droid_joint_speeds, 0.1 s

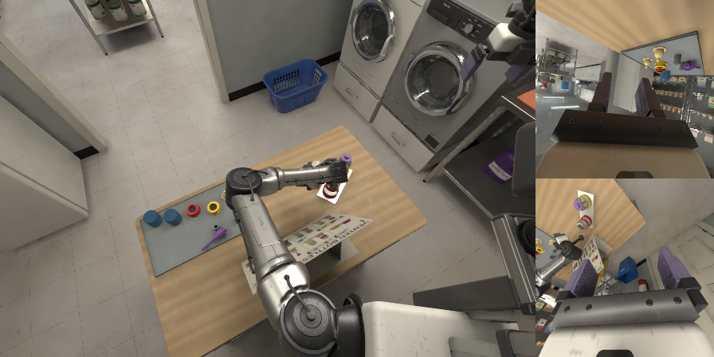R joints 129 16 -121 54 -50 98 -149, 622 -163 584, 0 0 -100, 0 -100 0, 94. L joints 73 34 -98 100 44 -112 -40, 530 262 159, 21 70 -69, -96 28 -1, 39. Torso joints 552. Base. Camera 47 287 1002, 48 10 -87, 13 -99 -4

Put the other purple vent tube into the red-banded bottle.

[0.00, 0.01, 0.00, 0.02, 0.00, -0.01, 0.01, 0.00, 0.17, 0.38, -0.25, 0.18, 0.53, 0.29, 0.61, 0.58, 0.004, 0.000, 0.000, 0.00]
